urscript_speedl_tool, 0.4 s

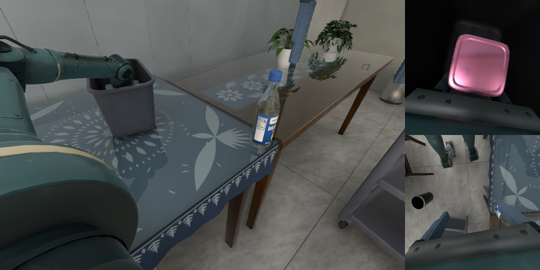R 183 70 255, 0 100 0, -76 0 65, 110. L -300 364 677, -21 88 43, 90 0 44, 68. Camera 416, 0 60 80, 100 0 0

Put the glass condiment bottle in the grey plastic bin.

speedl(in_tool([0.000, 0.000, 0.000, 0.00, 0.00, 0.00]), a=5) # right
rq_move(0) # right
speedl(in_tool([0.038, -0.002, -0.067, 0.00, 0.00, 0.00]), a=5) # left
rq_move(37) # left
